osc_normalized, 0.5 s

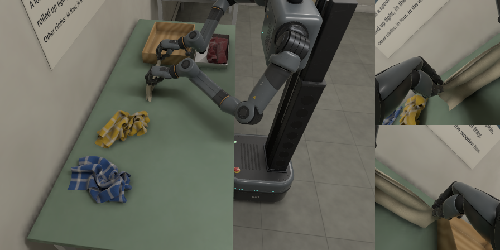R 634 -132 102, 49 -3 -87, 87 -5 49, 0, tips 16 40 125, 24 53 126, 6 52 125, -14 42 56. L 647 83 102, 50 -3 -87, -87 5 -50, 0, tips 16 -36 124, 24 -51 125, 6 -53 125, -14 -43 56. Base. Camera 391 1151 963, 5 -68 -73, -100 -8 1

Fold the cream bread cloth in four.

[-0.274, 0.005, -0.211, -0.008, -0.119, -0.002, 1.00, 0.000, 0.000, 0.000, 0.000, 0.000, 0.000, 0.000, 0.000, 0.000, 0.000, 0.000, 0.000, -0.271, 0.007, -0.209, -0.004, -0.115, 0.005, 1.00, 0.000, 0.000, 0.000, 0.000, 0.000, 0.000, 0.000, 0.000, 0.000, 0.000, 0.000, 0.000, 0.000, 0.000, 0.000]
